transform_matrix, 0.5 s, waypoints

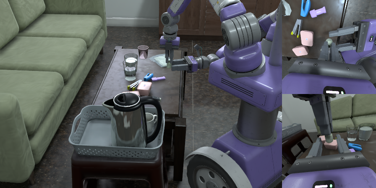R 491 64 141, 48 88 0, 88 -48 0, 48. L 499 80 174, 0 0 -100, -77 -64 0, 11. Camera -635 1129 922, 68 -51 -53, -61 -79 -2
right matrix: -0.005 0.880 0.475 0.491 -0.001 -0.475 0.880 0.064 1.000 0.004 0.003 0.141; gripper: 0.048
left matrix: 0.636 -0.772 0.002 0.499 -0.772 -0.636 0.000 0.080 0.001 -0.002 -1.000 0.174; gripper: 0.011

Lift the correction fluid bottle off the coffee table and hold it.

right matrix: -0.001 0.877 0.480 0.502 0.003 -0.480 0.877 0.085 1.000 0.002 -0.003 0.140; gripper: 0.043
left matrix: 0.641 -0.768 -0.001 0.500 -0.768 -0.641 0.002 0.080 -0.002 0.000 -1.000 0.173; gripper: 0.007
